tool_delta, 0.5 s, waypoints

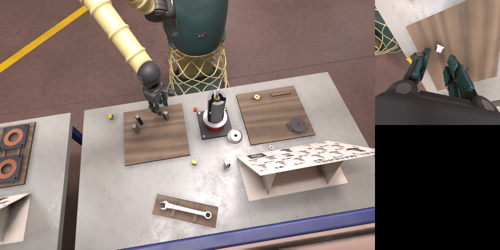R -180 875 542, 0 100 0, -46 0 -89, 42. Base. Camera 993, -5 89 45, 100 6 0

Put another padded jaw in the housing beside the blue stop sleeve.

R501495534499500510500 B500500500
